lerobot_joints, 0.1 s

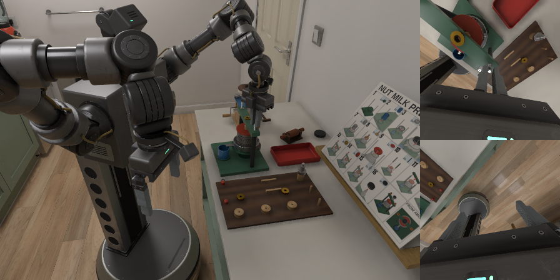R joints -17 142 34 109 -76 48 139, 424 -387 344, 0 0 -100, 0 -100 0, 110. L joints 130 16 -117 102 -68 35 55, 505 138 230, 0 0 -100, 88 -47 -1, 11. Torso joints 643. Base. Camera 686 -755 768, -31 77 -56, 93 36 -2
{"right_j1.pos": -16.8, "right_j2.pos": 142.3, "right_j3.pos": 34.0, "right_j4.pos": 108.6, "right_j5.pos": -76.2, "right_j6.pos": 48.2, "right_j7.pos": 138.9, "right_grip.pos": 100, "left_j1.pos": 130.3, "left_j2.pos": 15.8, "left_j3.pos": -117.0, "left_j4.pos": 102.0, "left_j5.pos": -67.8, "left_j6.pos": 34.9, "left_j7.pos": 55.2, "left_grip.pos": 10, "t1.pos": 643.1, "forward.pos": 0.0, "left.pos": 0.0, "turn_left.pos": 0.0}

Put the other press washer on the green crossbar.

{"right_j1.pos": -16.9, "right_j2.pos": 142.3, "right_j3.pos": 34.0, "right_j4.pos": 108.5, "right_j5.pos": -76.2, "right_j6.pos": 48.2, "right_j7.pos": 138.9, "right_grip.pos": 100, "left_j1.pos": 132.1, "left_j2.pos": 14.9, "left_j3.pos": -114.5, "left_j4.pos": 101.9, "left_j5.pos": -69.6, "left_j6.pos": 37.3, "left_j7.pos": 60.4, "left_grip.pos": 10, "t1.pos": 643.1, "forward.pos": 0.0, "left.pos": 0.0, "turn_left.pos": 0.0}
